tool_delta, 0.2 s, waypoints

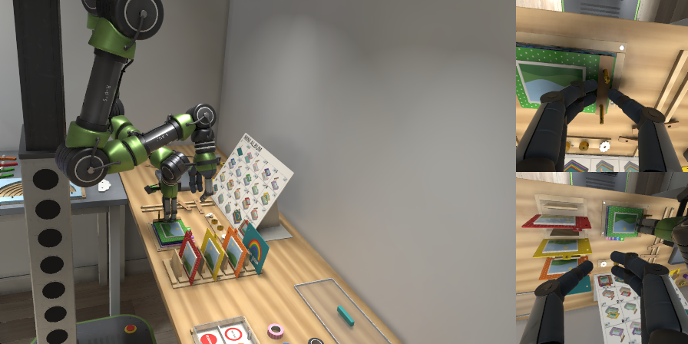R -103 594 1193, -9 97 23, -53 -24 81, 25, tips 0 -22 146, 12 20 147, -12 21 147. L -227 787 1367, 0 100 0, -41 0 91, 15, tips 0 17 145, 12 -15 147, -12 -15 147. Base. Camera 1629, 5 39 92, 99 -12 0

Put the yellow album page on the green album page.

R500500500500500500501t500500500i500500500m500500500 L499500495502500500499t500500500i500500500m500500500 B500500500
